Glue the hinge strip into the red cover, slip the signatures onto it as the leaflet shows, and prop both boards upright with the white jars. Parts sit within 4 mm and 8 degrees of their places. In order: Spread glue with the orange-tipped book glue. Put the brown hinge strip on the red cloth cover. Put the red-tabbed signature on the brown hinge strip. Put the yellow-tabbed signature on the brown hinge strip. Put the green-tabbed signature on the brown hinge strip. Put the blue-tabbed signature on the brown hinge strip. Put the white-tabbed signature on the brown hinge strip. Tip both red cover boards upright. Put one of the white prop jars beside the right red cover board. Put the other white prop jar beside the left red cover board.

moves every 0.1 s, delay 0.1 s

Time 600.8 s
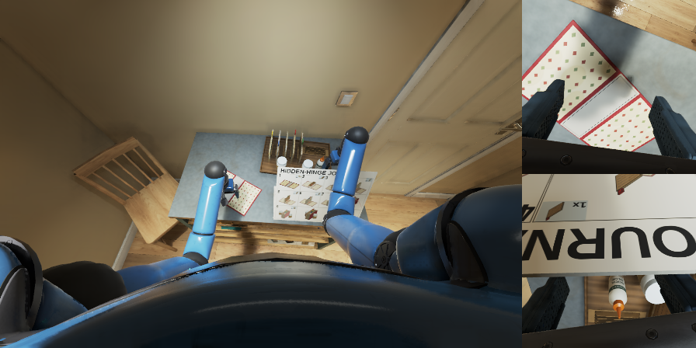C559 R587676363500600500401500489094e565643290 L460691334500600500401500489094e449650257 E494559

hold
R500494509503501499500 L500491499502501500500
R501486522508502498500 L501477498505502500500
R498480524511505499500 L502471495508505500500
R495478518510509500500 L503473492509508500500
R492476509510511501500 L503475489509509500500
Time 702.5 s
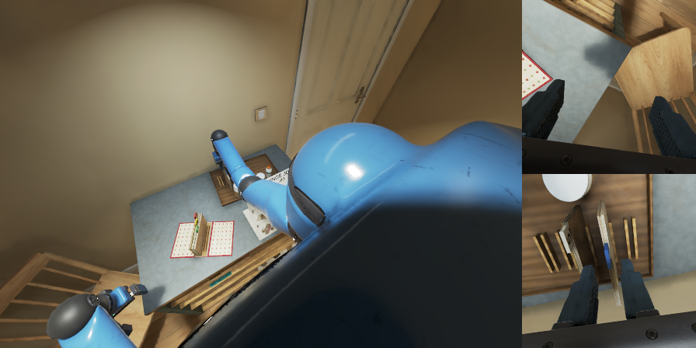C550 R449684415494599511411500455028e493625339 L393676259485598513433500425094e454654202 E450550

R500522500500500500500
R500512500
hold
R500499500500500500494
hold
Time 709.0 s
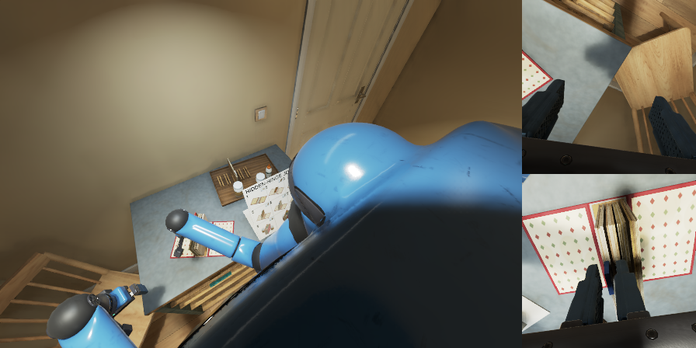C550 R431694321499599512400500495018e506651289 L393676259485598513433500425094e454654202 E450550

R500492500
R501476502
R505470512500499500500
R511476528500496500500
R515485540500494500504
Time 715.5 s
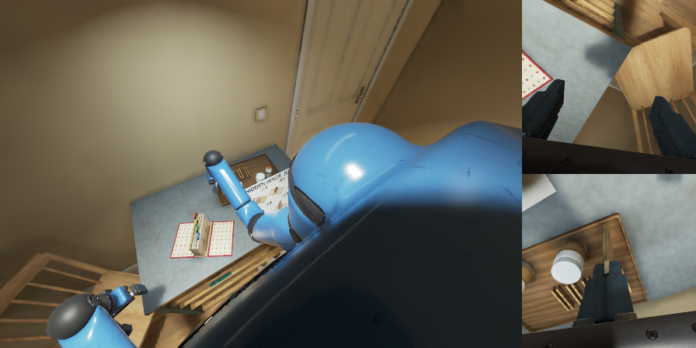C550 R450679377495599515404499473004e502645312 L393676259485598513433500425094e454654202 E450550

R494502449499506500500
R494502450499506500500
R494502450499505500500
R494502449499505500500
R494503449500506501500
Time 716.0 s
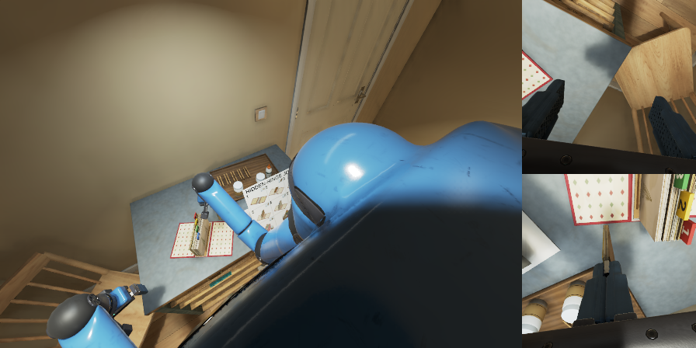C550 R447680346497599515401499485004e509651294 L393676259485598513433500425094e454654202 E450550

R494503450500506503500
R493503450499505503500
R492504450499504502500
R489510454498503499500
R487515462496502496500
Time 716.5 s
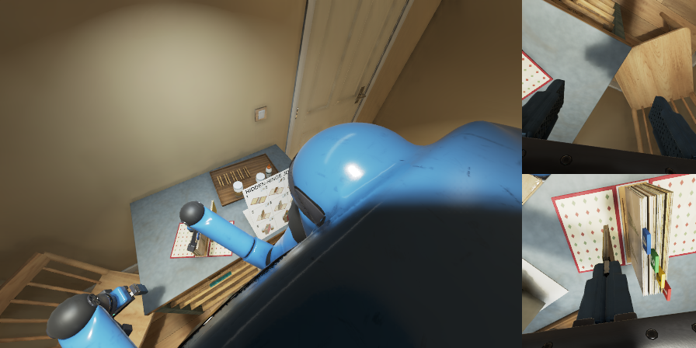C550 R443683319496599515400497494004e516653286 L393676259485598513433500425094e454654202 E450550

R490510478497501496500
R496504493
hold
hold
hold
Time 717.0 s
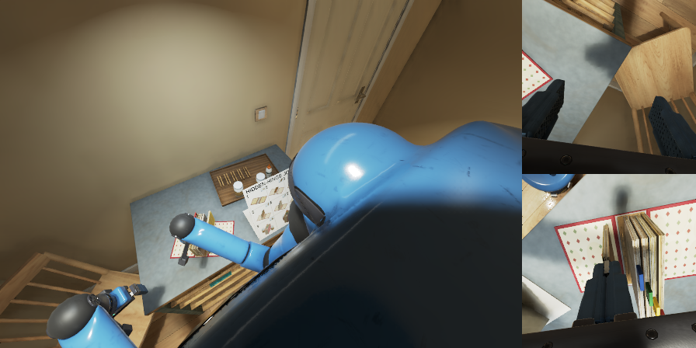C550 R441686313500599512400500495004e514653285 L393676259486598513433500425094e454654202 E450550

hold
R491502500
R482505500
R483504499
R489503499
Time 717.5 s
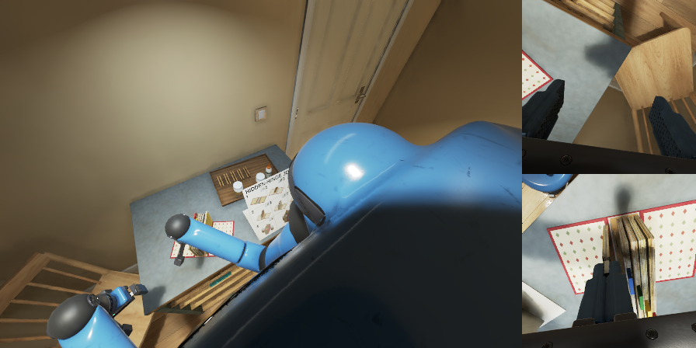C550 R435688313500599512400501495004e510652286 L393676259485598513433500425094e454654202 E450550

R495503500
R500503500
R501504500
R500506500
R500508500
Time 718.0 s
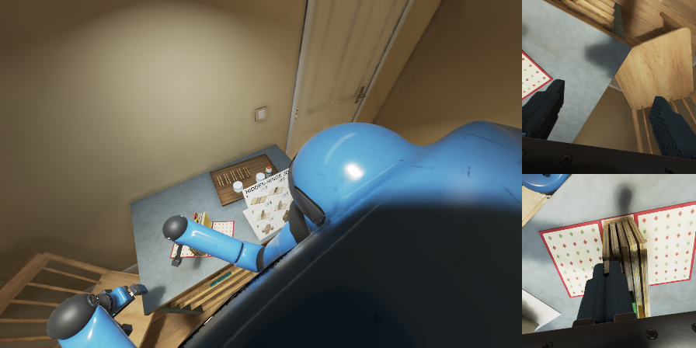C550 R434690313500599512400500495004e509652286 L393676259485598513433500425094e454654202 E450550

R500509500
R500508500
R500507500
R501504499
hold
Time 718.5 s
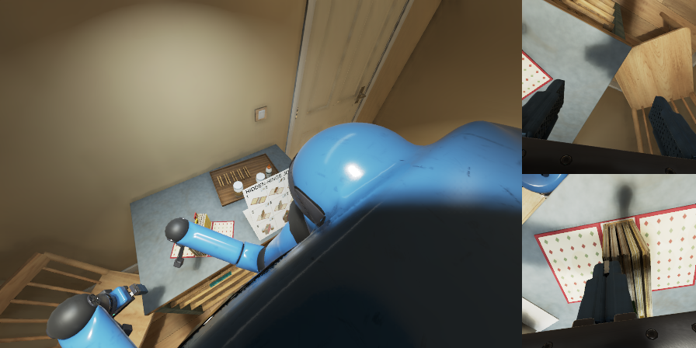C550 R434694313500599512400500495004e510652286 L393676259485598513433500425094e454654202 E450550

hold
R500501500500500500500
hold
R500501500500500500514
hold
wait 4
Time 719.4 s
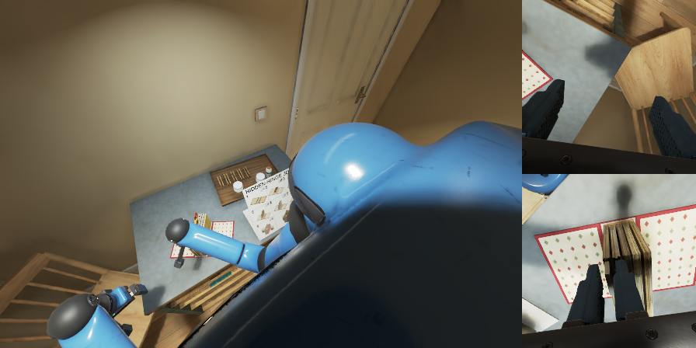C550 R434694312499599512400500495018e510652286 L393676259486598513433500425094e454654202 E450550

R500497500 L500499502500501500487
R501482500500500501500 L499495512502505501500
R506470502500500501492 L497493524504509501462
R522483506498500501500 L496503532506513501500
R539503509496500500488 L496515535507516502460
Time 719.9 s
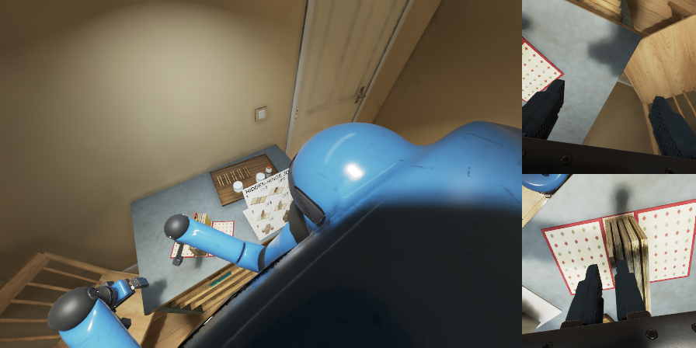C550 R436686313498599512400498495018e510652286 L392674267486597519426502432089e452653205 E450550

R546517511496500500500 L497520536507517502460
R545524511495500501495 L497521537507516502460
R542528511495500502500 L497522537508516502460
R539531511496500502500 L496524537508517502462
R535535509497500501500 L495525537508516502500
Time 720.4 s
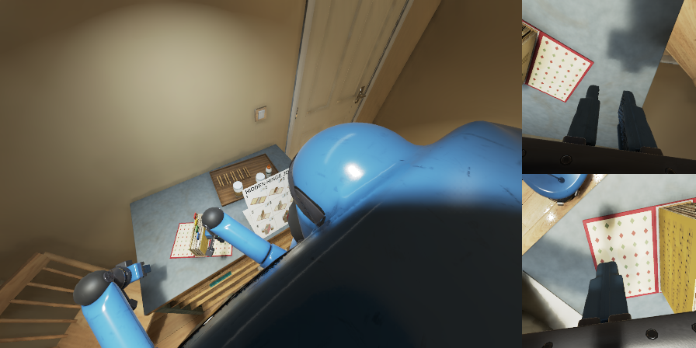C550 R462700320495600502400495495000e532653278 L389688289492593536407507463009e446652211 E450550

R529535507498500500500 L496525537508516502500
R516522504 L497525536507517503500
R505507502 L497526535507516503500
L497530532506512502500
L497532527504508501500
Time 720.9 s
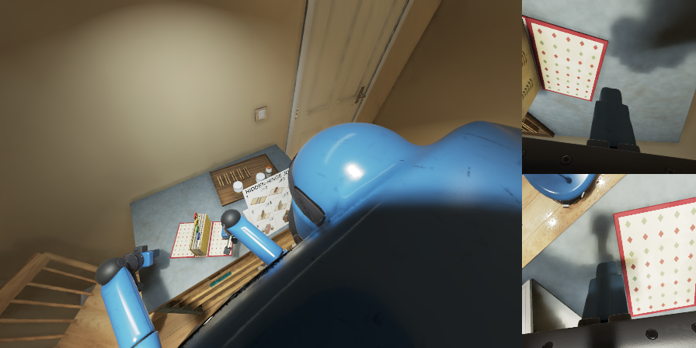C550 R470710322495600500400495495000e536653274 L387703309501587549401506491000e439649220 E450550

L498521515
hold
hold
hold
L500500500
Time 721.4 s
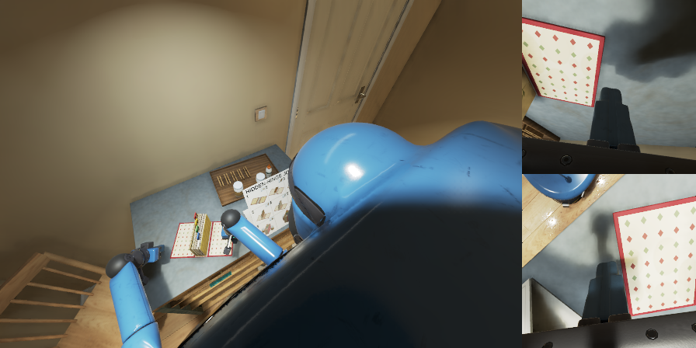C550 R470710322495600500400495495000e536653274 L387708312502587550400505495000e437648223 E450550

hold
R500508500 L500508501
R499522500500500501500 L500522501
R500529499 L501529500
R500525499 L501525500
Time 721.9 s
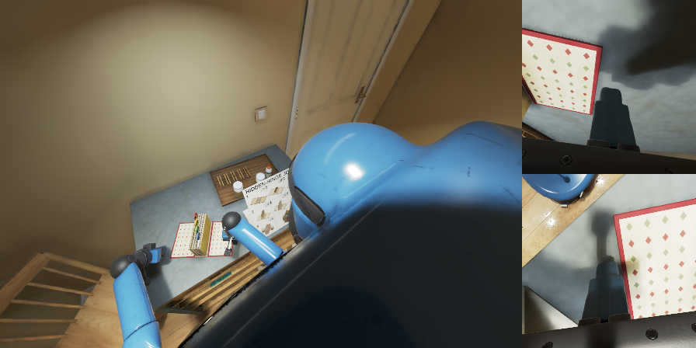C550 R470718322495600500400495495000e537653274 L387716313502587550400505495000e436647224 E450550

R500518500 L500518500
R500513500 L500513500
R500508500 L500508500
hold
hold
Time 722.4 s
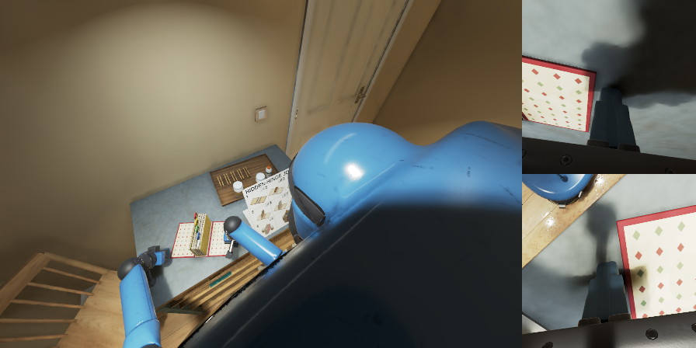C550 R469724323494600500400494495000e535653275 L387722313502586550400505495000e435646226 E450550

R497501500 L504501500
R494500499 L507501500
R491500499 L508500500
R493500500 L507500500
hold
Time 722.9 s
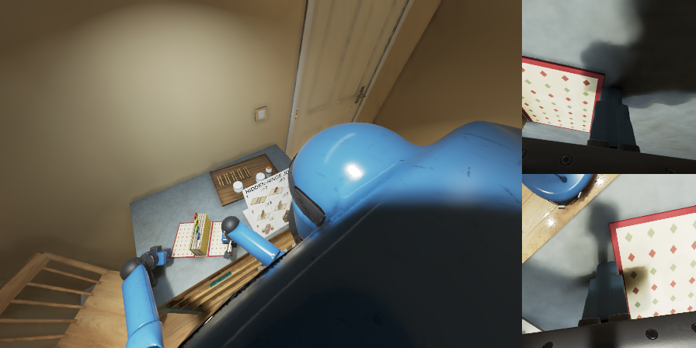C550 R468723322495600500400495495000e535653276 L389722313501587550400505494000e436647225 E450550

R496499500 L504501500
R496498500 L504499500
R495496500 L504496500
R495492500 L504494500
R495489500 L505492500
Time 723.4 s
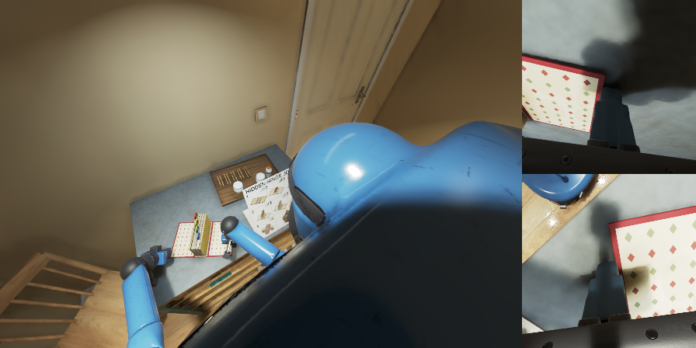C550 R468722322496600500400496495000e535653276 L389720313500587550400504494000e437648224 E450550

R495487500500499503500 L505490500501501497500
R494486500500499505500 L506489500501501495500
R493485500500500506500 L507487500500500492500
R492483500500500507500 L508485500500500491500
R490482500499500508500 L509485500500500490500
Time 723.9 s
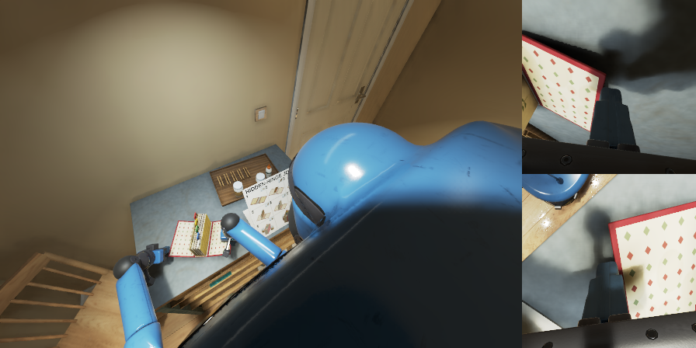C550 R466716322491600500401491495000e536653275 L390714313506586551401511494000e437648224 E450550

R489482500499500509500 L510484500500501490500
R488483500500500509500 L512484501501501490500
R486484500500500508500 L513485501501500490500
R485485500500500508500 L514487501500500490500
R484486500500500508500 L514488501500500490510
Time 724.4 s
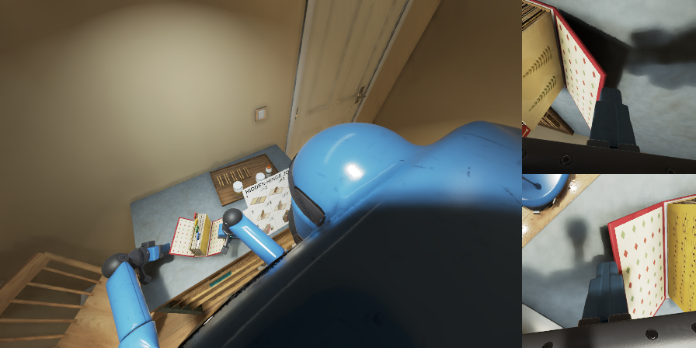C550 R461706322477597499403477495000e537653274 L395704314520583552404527495000e435647224 E450550

R483488500500499508500 L516489501500500490508
R482489499500499508500 L517490501500500490517
R481490499499500508500 L517492501501501490500
R481492499499500508500 L516495501501501490521
R481494499500500507500 L514498501500500491500
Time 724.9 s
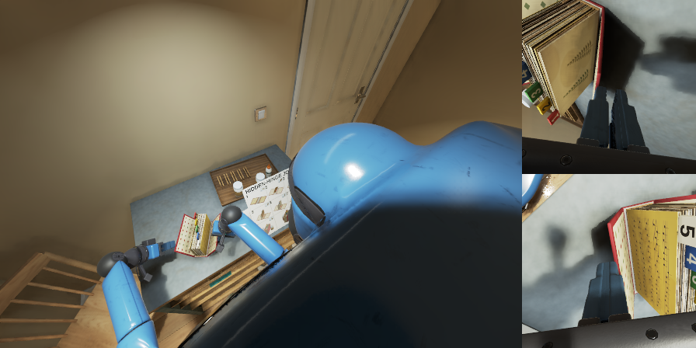C550 R452699322463593498407463495000e536653274 L403697314535578553410543496008e435647224 E450550

R481496499500500506500 L513499501500500492513
R482497500499500506500 L513500501500500493500
R484498500499500506500 L512501501500500493500
R486500500500500505500 L511502501500500494500
R488501500500500504500 L510502501500500495500
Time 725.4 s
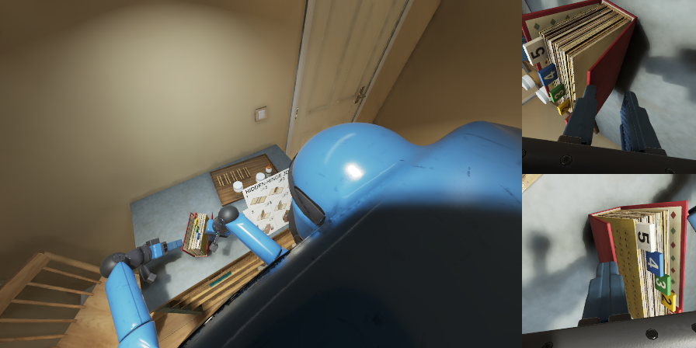C550 R442695321451587498413451495000e535653276 L410696315546571553418557496029e436647224 E450550

R491502500 L509502501
R493502500 L507502501
L505500500
R499503500 L503498500
L501496500
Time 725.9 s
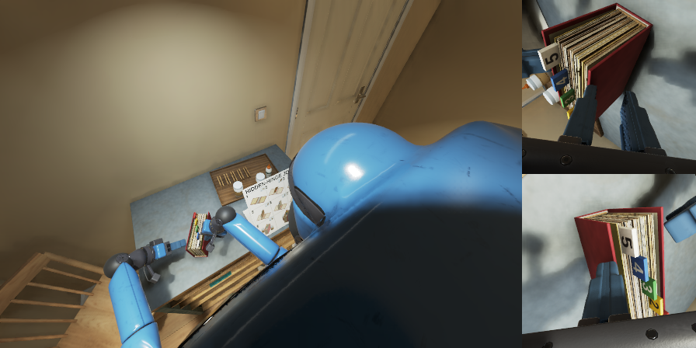C550 R439695321449586497414449496000e534653277 L414696314548570553419559496028e437648223 E450550

L500494500500500500506
L501496497
L503500492500500500525
L508506482
L513508475500500500540
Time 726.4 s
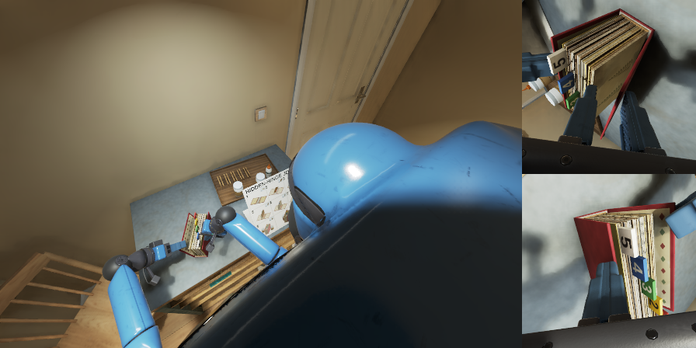C550 R439695321449586497414449496000e534653277 L415695312548570553419559496035e439649221 E450550

L516504482500500500534
L517498494500500500537
L517495500
L516495501
L514495501500501500500
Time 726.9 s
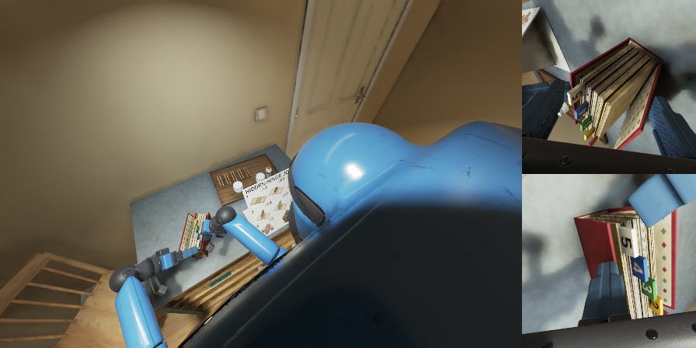C550 R439695321449586497414449496000e534653277 L425695305548570553419558495093e447652212 E450550

L512497501500501502500
L508503502500500505500
L504510502500500508500
L503514502499500510500
L502514503499500510500
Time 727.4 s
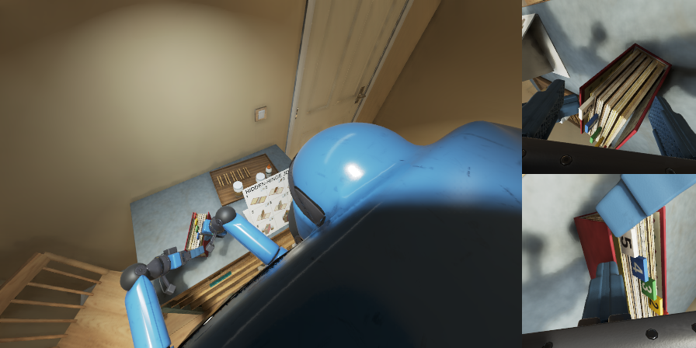C550 R439695321449586498414449496000e534653277 L429697306541575552414550496093e450653210 E450550

L501514504500500510500
L501513504500500509500
L500508503
hold
hold
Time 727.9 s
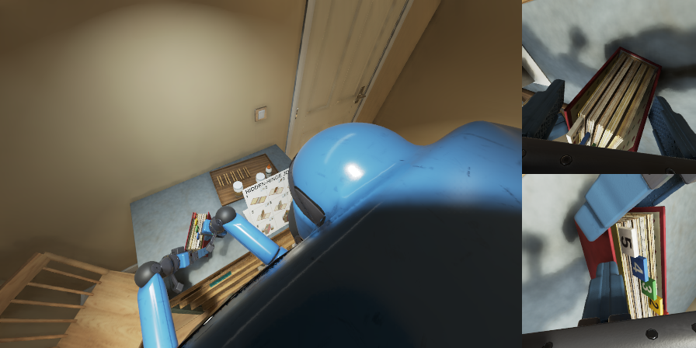C550 R439695321449586498414449496000e534653277 L430703308530580552408538495093e452653208 E450550

hold
R504496500 L500500500500500501500
R509488501
R518482506
R527482513499499498520
R523489528497499494500 L501499500500500500497
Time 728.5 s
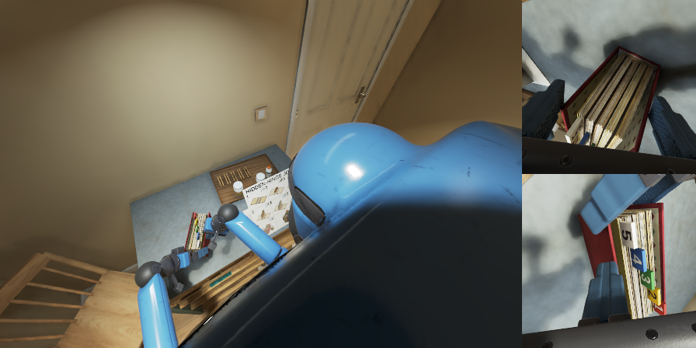C550 R444690322450586497414450496000e536653275 L430703307530580552407537495093e453653208 E450550

R513497542496499490540
R506502549495499487534
R503503551494499487540
R504501551495499487500
R506499549495499488532
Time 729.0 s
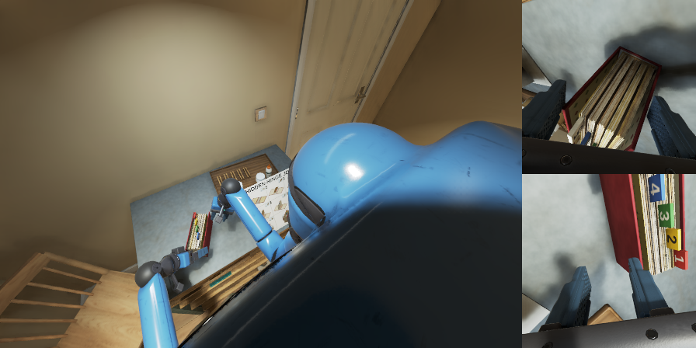C550 R451689346468594488405467497058e516652295 L430703308530580552407537495090e453653208 E450550

R510498547495499489500
R513497547496500490508
R516496547498500491500
R518496547499500492500
R520497546498500492500
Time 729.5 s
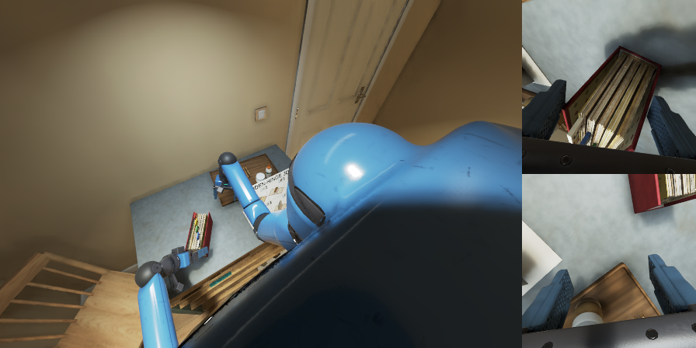C550 R456688371485597481401485498084e506645315 L430703308530580552407537495090e453653208 E450550

R520499545497500491500
R519505541496499492500
R516511535495499494500
R509509520
R503503506500500499500
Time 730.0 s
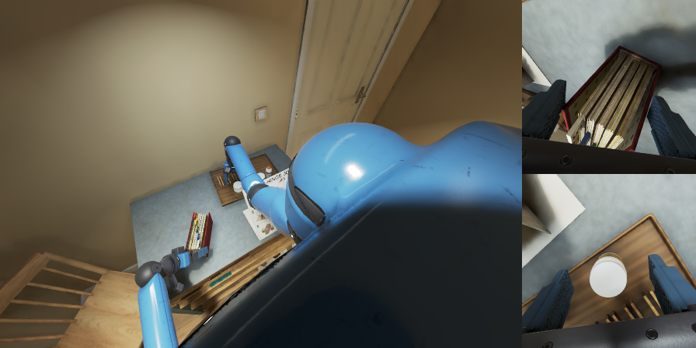C550 R467690395500596472400499498084e500628339 L430703308530580552407537495090e453653208 E450550

hold
hold
R499500499500500500500
hold
R500505501
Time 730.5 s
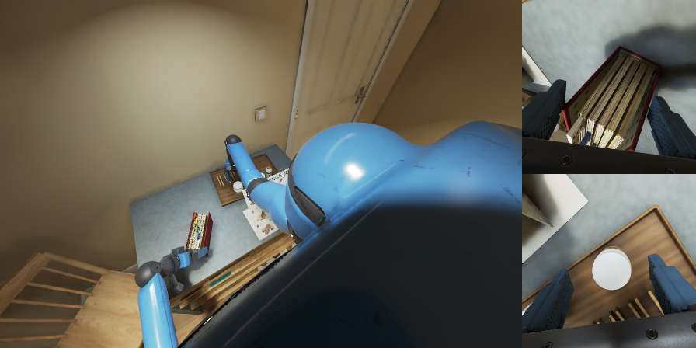C550 R467690396501596473400500498084e500628340 L430703308530580552407537495090e453653208 E450550

R500516501
R500524500500500500494
R500526500
R500523500500500500492
R500519500
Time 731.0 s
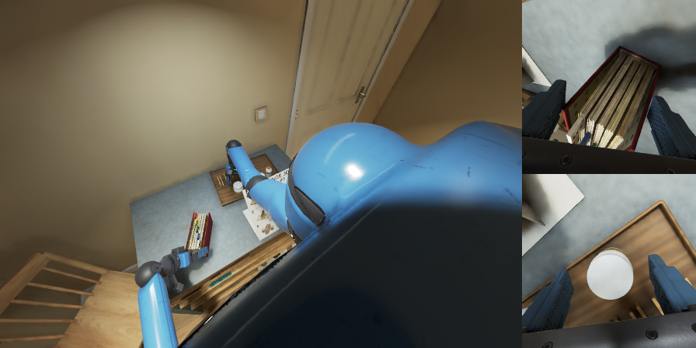C550 R467701396501596472400500498079e499625342 L430703308530580552407537495090e453653208 E450550

R500512501501500500491
R500505500
hold
hold
R500500500500500500492
